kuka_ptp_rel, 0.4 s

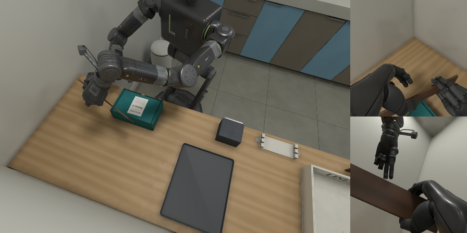R joints 44 30 -59 96 -70 -44 114, 624 -82 1059, 95 25 -21, 22 -3 97, 40, tips 16 20 123, 24 79 125, 6 71 124, -10 43 56, -22 42 51. L joints 89 4 -43 49 58 -92 44, 628 10 1141, -28 -40 -87, -96 2 29, 36, tips 15 -21 125, 23 -73 125, 6 -72 125, -10 -40 66, -21 -39 60. Torso joints 311. Base. Camera 789 510 1772, -41 -27 -87, -64 77 7

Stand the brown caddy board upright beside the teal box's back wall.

R: PTP_REL {A1 -0.87, A2 0.08, A3 0.01, A4 0.36, A5 -3.03, A6 -1.30, A7 1.61}
R: GRIP(25.2)
L: PTP_REL {A1 -0.86, A2 0.32, A3 -2.47, A4 4.76, A5 -2.45, A6 -1.41, A7 1.60}
L: GRIP(26.9)
L: SET_thumb({thumb_x -0.1, thumb_y -5.2, thumb_z 0.0})
L: SET_index({index_x 0.0, index_y 5.0, index_z 0.0})
L: SET_middle({middle_x 0.0, middle_y 3.3, middle_z 0.0})
